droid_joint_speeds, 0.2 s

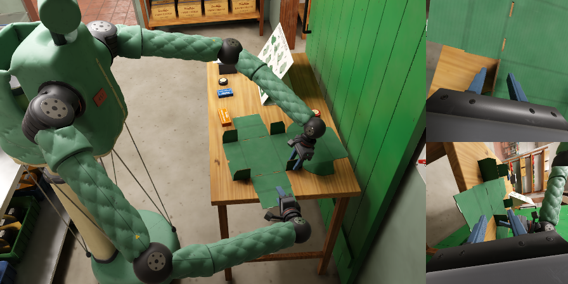R joints 52 38 -68 72 138 -74 -8, 817 -136 105, -29 91 -29, -9 28 96, 45. L joints 75 21 -100 61 102 -80 56, 885 88 46, -32 -10 -94, -30 95 0, 45. Torso joints 853. Base. Camera 749 -1006 1263, -14 70 -70, 99 13 -7

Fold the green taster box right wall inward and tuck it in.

[0.00, 0.00, 0.00, 0.00, 0.00, 0.00, 0.00, 0.59, 0.00, 0.00, 0.00, 0.01, 0.00, 0.00, 0.00, 0.93, 0.000, 0.000, 0.000, 0.00]
